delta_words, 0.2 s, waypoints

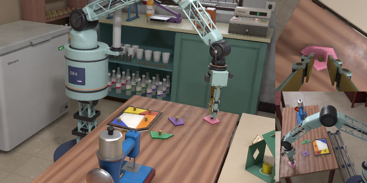R 433 800 1815, 0 100 0, 5 0 -100, 36. Camera 851, 1 36 93, 100 -4 0

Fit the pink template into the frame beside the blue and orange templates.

R down 14 tipaway 0 close 35
